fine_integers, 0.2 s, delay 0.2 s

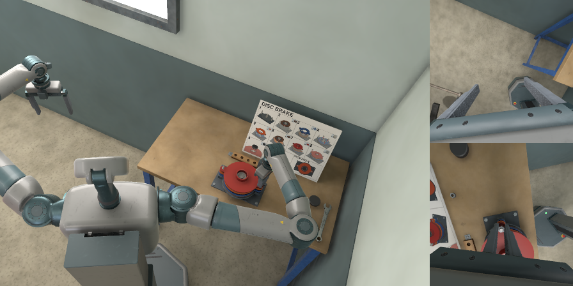R 281 -617 102, 0 0 -100, -65 76 0, 16. L 594 323 270, 0 0 -100, 0 -100 0, 128. Base. Camera -464 -218 1442, 59 -12 -80, -8 -99 8
28115,-61651,10228,10927,-29452,-46,1584,59436,32346,26971,31410,15,-30,12800,0,0,0

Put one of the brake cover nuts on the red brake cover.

28170,-61687,10109,8750,-30107,-16,2684,59488,32297,26948,31407,18,-38,12800,0,-6,3
